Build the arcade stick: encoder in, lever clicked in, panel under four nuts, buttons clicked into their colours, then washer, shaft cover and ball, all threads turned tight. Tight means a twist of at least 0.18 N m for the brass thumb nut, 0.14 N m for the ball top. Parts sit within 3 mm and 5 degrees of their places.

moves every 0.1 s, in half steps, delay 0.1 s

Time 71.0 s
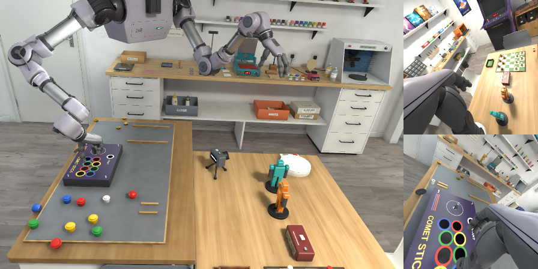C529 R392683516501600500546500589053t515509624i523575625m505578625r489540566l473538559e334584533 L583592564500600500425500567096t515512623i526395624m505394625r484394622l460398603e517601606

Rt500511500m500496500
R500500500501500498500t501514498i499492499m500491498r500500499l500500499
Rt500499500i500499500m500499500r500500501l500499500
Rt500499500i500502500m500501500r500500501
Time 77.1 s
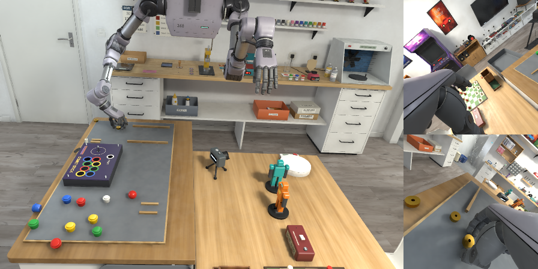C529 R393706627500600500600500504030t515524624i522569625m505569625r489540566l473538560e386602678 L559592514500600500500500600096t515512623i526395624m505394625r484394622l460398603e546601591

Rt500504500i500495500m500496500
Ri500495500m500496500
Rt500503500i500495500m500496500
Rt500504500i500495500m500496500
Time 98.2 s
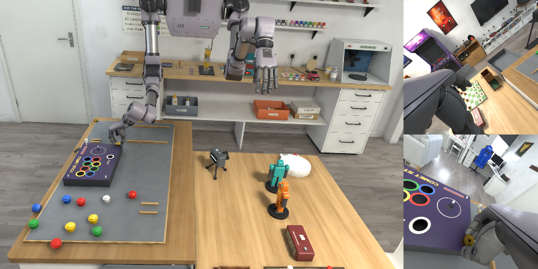C529 R409694563501600501401500516022t515528624i522566626m505565625r488543556l472540551e445625639 L559591514500600500500500600096t515512623i526395624m505394625r484394622l460398603e546601591

R499500502497396501500r500498506l500499504
R500500500497396501500t501499500r500498506l500499504
R499500502498394499500r500499505l500499504
R499500502499394497500r500499504l500499504
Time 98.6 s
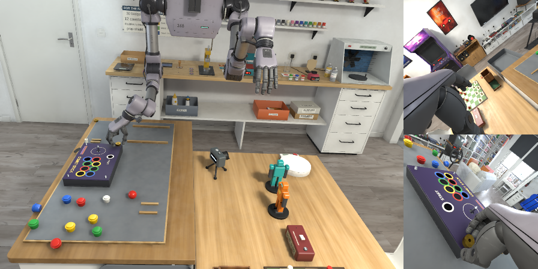C529 R409694563500600501413500451030t515524624i523570626m505569625r489541562l473539555e442626654 L559592514500600500500500600096t515512623i526395624m505394625r484394622l460398603e546601591

R497500501498396499500i500499500l500499503
R498500499498396499500l500499502
R500498500499396497500
R498498499499396497500
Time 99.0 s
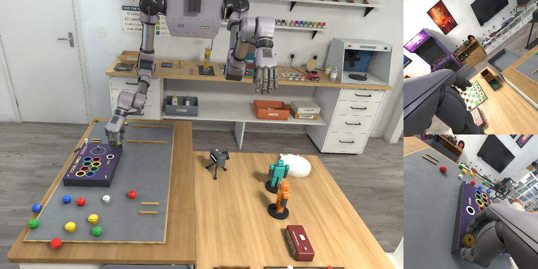C529 R409695564499600501473501404030t515525624i522569626m505569625r489540566l473538559e429625664 L559592514500600500500500600096t515512623i526395624m505394625r484394622l460398603e546601591

R498498499499398497500
R500498500501394498500
R501498498501394496500
R501498498501396496500
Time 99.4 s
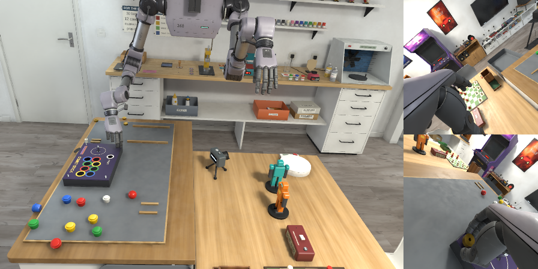C529 R409694564498600500549501413030t515525624i522569626m505569625r489540566l473538559e410621659 L559592514500600500500500600096t515512623i526395624m505394625r484394622l460398603e546601591

R499498497501396496500
R499498497501396496500
R499496497501394496500
R500498500503396499500
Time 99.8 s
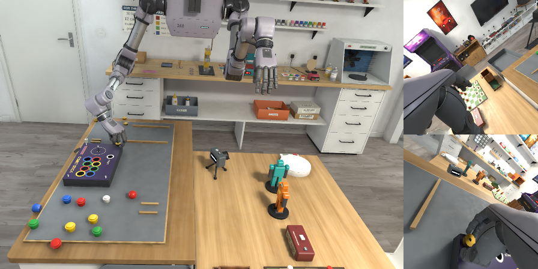C529 R408694563499600499598501481030t515525624i522569626m505569625r489540566l473538559e406618634 L559592514500600500500500600096t515512623i526395624m505394625r484394622l460398603e546601591

R503498499503394499500
R503498499503394499500
R503496499504404501500
R503496499504440501500
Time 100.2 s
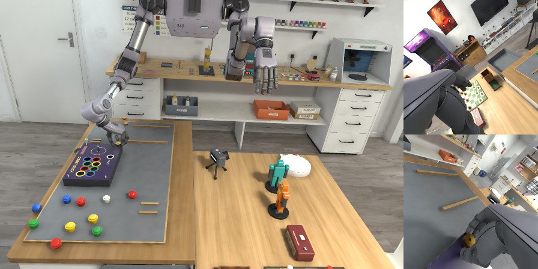C529 R408694563501600499583500556029t515525624i522569626m505569625r489540566l473538559e417614613 L559591514500600500500500600096t515512623i526395624m505394625r484394622l460398603e546601591

hold
R499498502502496501500
hold
hold
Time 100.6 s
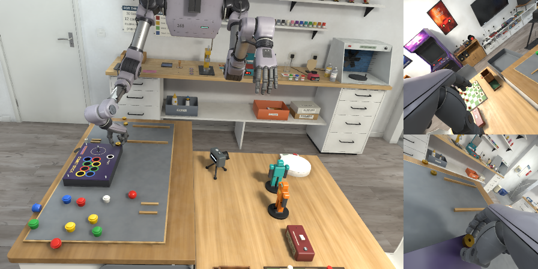C529 R409694563500600500571500570029t515525624i522569626m505569625r489540566l473538559e419614611 L559592514500600500500500600096t515512623i526395624m505394625r484394622l460398603e546601591

R500502500t500502500i500497500m500499500
R500502500500502500500t500505500i499494500m500496500
hold
Rt500504500m500496500
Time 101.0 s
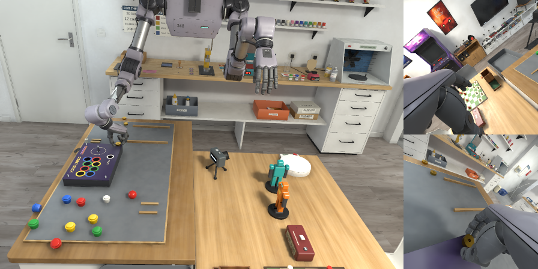C529 R409694563500600500572500570025t515527624i522566626m505568625r489540566l473538559e419614611 L559592514500600500500500600096t515512623i526395624m505394625r484394622l460398603e546601591

R500500500500502500500t500507498i500495498m500498499
Rt502523492i499486495m500491496r500501498l500500498
Rt504536483i498480492m500485493r500500497
R500500500500508500500r500500497l500500497
